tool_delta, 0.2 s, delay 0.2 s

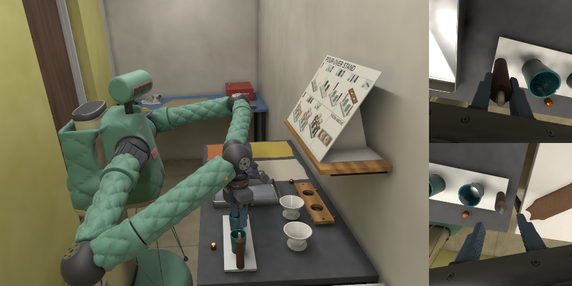R 45 593 820, 0 100 0, 40 0 -92, 50. L 46 690 1099, 0 100 0, 0 0 -100, 25. Base. Camera 1626, -2 38 93, 100 6 0

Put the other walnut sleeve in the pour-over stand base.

R500500500500500500500 L500499514500500500493 B500500500
